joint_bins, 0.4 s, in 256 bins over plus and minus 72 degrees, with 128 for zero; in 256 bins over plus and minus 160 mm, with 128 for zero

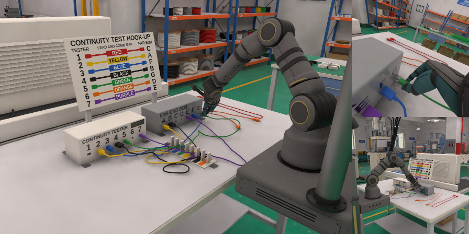R joints 22 37 16 106 91 -38 -19, 554 -161 38, 46 3 -89, 3 -100 -2, 2, tips 14 29 105, 13 49 106, 6 38 52. Torso joints 513. Base. Camera -205 862 525, 63 -69 -37, -73 -68 3

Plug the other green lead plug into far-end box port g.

128 130 128 125 129 129 127 0 128 128 128 128 128 128 128 128 128 128 128 128 128
